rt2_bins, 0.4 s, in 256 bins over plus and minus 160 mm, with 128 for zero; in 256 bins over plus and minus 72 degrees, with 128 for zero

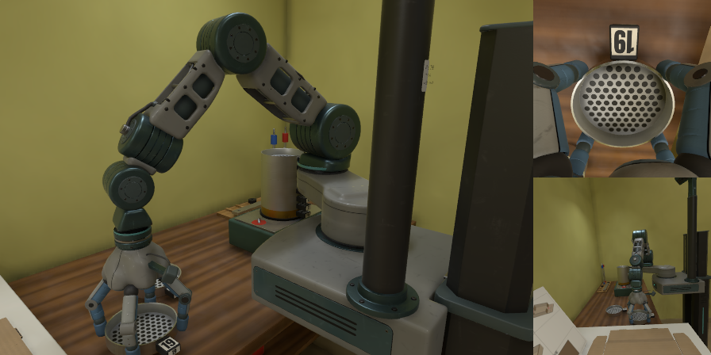R 317 296 49, 0 0 -100, 67 74 0, 117, tips 0 -67 157, 68 0 158, 0 69 157, -68 0 158. Base. Camera -235 577 478, 65 -72 -26, -74 -67 0

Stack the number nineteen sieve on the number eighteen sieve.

0 141 70 184 128 128 128 92 128 128 128 128 128 128 128 128 128 128 128 128 128 128 128
